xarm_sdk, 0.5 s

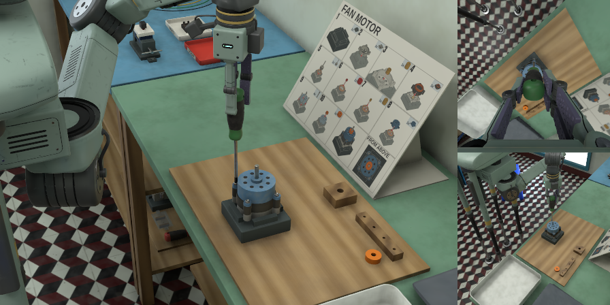R 538 32 275, 0 0 -100, 64 77 0, 31. Base. Camera 122 -944 864, 32 77 -55, 92 -38 0
arm.set_servo_cartesian([538.4, 32.0, 275.0, -179.9, 0.0, 140.4])
arm.set_gripper_position(219)
base.move(0.0, 0.0, 0.0)

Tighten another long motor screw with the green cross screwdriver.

arm.set_servo_cartesian([538.0, 30.2, 282.5, -180.0, 0.0, 170.1])
arm.set_gripper_position(156)
base.move(0.1, -0.1, 0.0)
